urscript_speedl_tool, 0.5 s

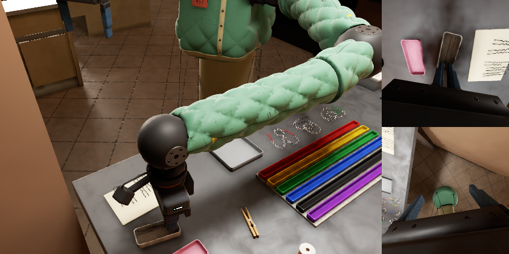R -263 290 795, 0 100 0, -93 0 37, 110. L -42 533 391, 0 100 0, -36 0 93, 9. Camera 566, 0 61 80, 100 0 0

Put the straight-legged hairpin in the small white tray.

speedl(in_tool([0.000, 0.000, 0.000, 0.00, 0.00, 0.00]), a=5) # right
rq_move(0) # right
speedl(in_tool([0.001, 0.000, 0.021, 0.00, 0.00, 0.00]), a=5) # left
rq_move(236) # left
